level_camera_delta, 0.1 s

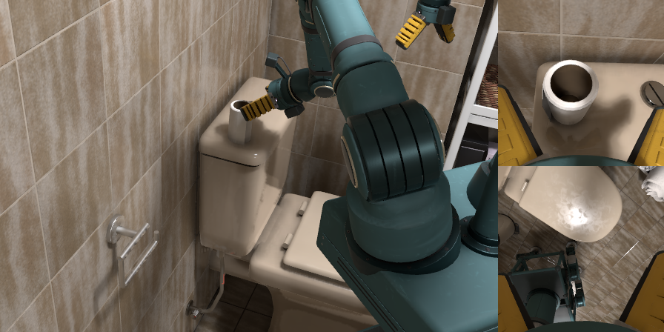R 443 567 1348, 0 100 0, 90 0 43, 87. L 67 717 1288, -71 59 39, 48 0 88, 87. Camera 1145, 4 57 82, 100 -7 0

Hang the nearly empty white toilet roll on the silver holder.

R500500500 L486525496500500500501
